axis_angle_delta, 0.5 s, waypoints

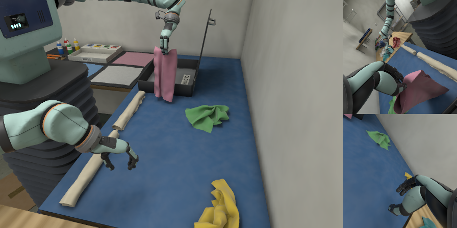R 439 -215 102, 2 1 -100, 91 42 2, 34, tips 13 16 104, 18 63 105, 4 63 105. L 423 292 247, 0 0 -100, 0 100 0, 1, tips 14 -35 103, 18 -48 104, 4 -48 104. Base. Camera 662 -528 527, -21 79 -58, 97 25 0

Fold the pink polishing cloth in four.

right gripper: 3.4; thumb: 0.0 0.0 0.0; index: 0.0 -0.1 0.0; middle: 0.0 0.0 0.0
left position: -0.3 2.0 0.6; rotation: 0.63 0.75 -0.21 0.3; gripper: 0.0; thumb: 0.0 -0.8 -0.3; index: -0.1 0.5 -0.1; middle: 0.0 0.1 0.0
base: 0.0 0.0 0.0
